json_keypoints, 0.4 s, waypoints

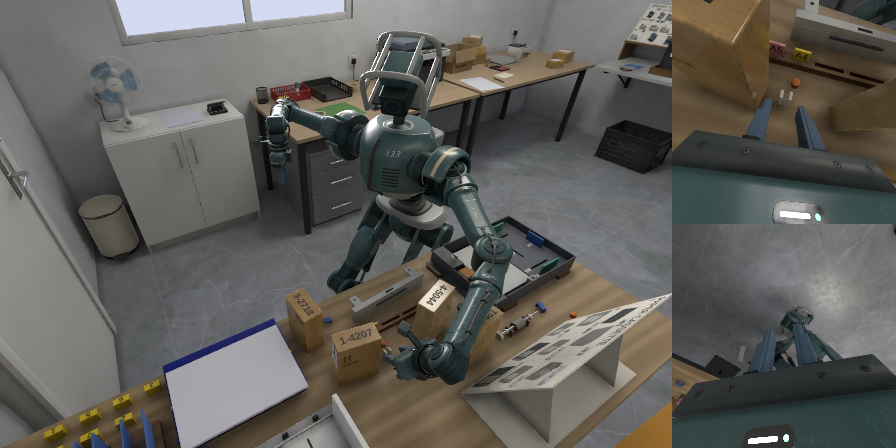R 295 -313 967, 0 0 -100, -76 -65 0, 26. L 492 415 844, -13 -67 -73, -98 19 -1, 34. Base. Camera 958 720 1673, -53 -59 -61, -73 68 -2
{"right": {"points": [295.3, -313.3, 1087.0, 312.4, -298.2, 967.0, 277.4, -328.2, 967.1]}, "left": {"points": [507.8, 495.3, 932.1, 465.9, 420.3, 844.0, 518.8, 409.8, 844.3]}, "base": [0.0, 0.0, 0.000]}

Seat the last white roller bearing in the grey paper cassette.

{"left": {"points": [502.0, 468.4, 902.4, 458.7, 393.6, 814.9, 511.6, 382.6, 814.8]}, "base": [0.1, 0.0, 0.000]}
